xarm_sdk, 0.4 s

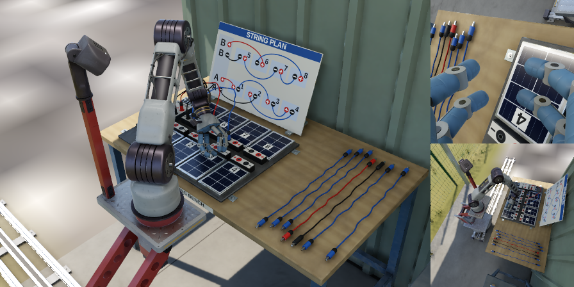R 595 105 159, -29 -68 -67, -37 73 -58, 43, tips 18 -29 147, 18 30 147, -18 23 147, -18 -23 146. Camera -415 -1007 1267, 55 60 -58, 71 -70 -6
arm.set_servo_cartesian([595.1, 105.3, 158.6, -139.1, -27.5, -174.9])
arm.set_gripper_position(292)
arm.move_thumb(18.4, -29.3, 146.8)
arm.move_index(18.4, 30.0, 146.9)
arm.move_middle(-18.4, 23.0, 146.7)
arm.move_ring(-18.4, -23.1, 146.1)

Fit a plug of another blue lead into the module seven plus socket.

arm.set_servo_cartesian([601.1, -9.8, 139.5, -146.3, -41.6, -183.6])
arm.set_gripper_position(290)
arm.move_thumb(18.4, -29.2, 146.7)
arm.move_index(18.4, 29.9, 146.6)
arm.move_middle(-18.4, 22.5, 146.0)
arm.move_ring(-18.4, -23.0, 146.1)
